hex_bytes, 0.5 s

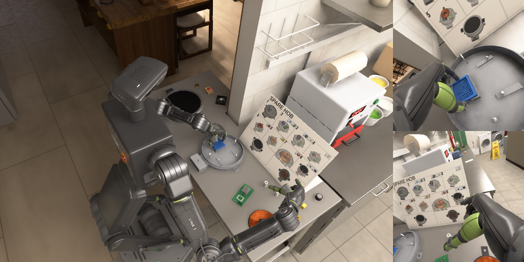R 384 1028 592, -22 57 79, 96 -1 28, 72, tips 15 -12 123, 15 106 124, 6 44 74, -10 40 66, -21 39 60. L 135 1173 918, 2 100 -2, -85 1 -53, 37, tips 15 -10 124, 15 -81 125, 6 -44 67, -10 -42 60, -21 -40 54. Base. Camera 1205, 2 76 65, 100 -2 0

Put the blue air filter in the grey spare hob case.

80080080080080080040E80080080080080080080080080080080080080080080080580188E808818801C44800800800800800800800800800800800800800800800800800800
